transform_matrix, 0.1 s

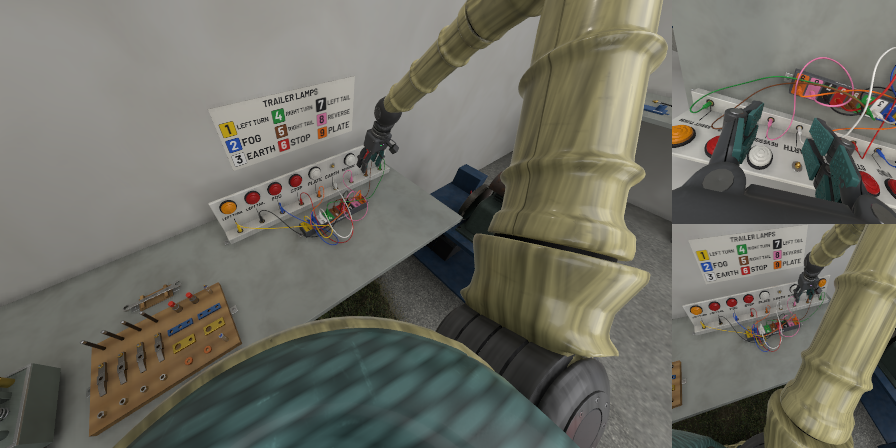R 766 -500 220, 25 3 -97, -14 99 -1, 62. Base. Head -26 49. Camera 120 -35 746, 59 -29 -76, -44 -90 0
matrix: -0.957 -0.142 0.252 0.766 -0.139 0.990 0.030 -0.500 -0.253 -0.006 -0.967 0.220; gripper: 0.062
base: 0.000 0.000 0.000
head: -0.455 0.855

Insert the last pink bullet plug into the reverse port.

matrix: -0.967 -0.142 0.214 0.724 -0.139 0.990 0.030 -0.494 -0.216 -0.001 -0.976 0.246
head: -0.452 0.855
